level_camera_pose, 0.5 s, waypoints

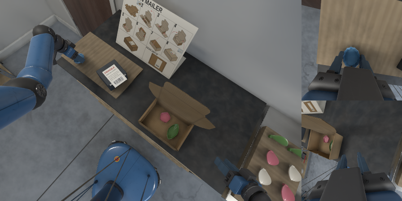R 315 578 -61, -15 81 57, 93 31 -18, 34. L -384 687 486, 16 96 21, 80 0 -59, 51. Base. Camera 726, 5 95 32, 100 -5 0
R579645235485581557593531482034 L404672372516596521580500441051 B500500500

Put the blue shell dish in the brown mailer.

L405659371516596521580500441042
